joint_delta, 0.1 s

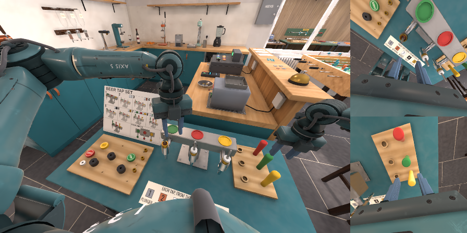R joints 111 63 -123 104 -84 74 -138, 441 -340 186, 0 0 -100, -10 -100 0, 46. L joints 107 31 -95 110 -68 87 -80, 376 74 298, -11 -5 -99, 39 -92 1, 37. Torso joints 453. Base. Head 11 40. Camera 113 16 591, 75 15 -64, 19 -98 0

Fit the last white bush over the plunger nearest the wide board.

R500500500500499499501500 L496597479561477500487500 B500500500
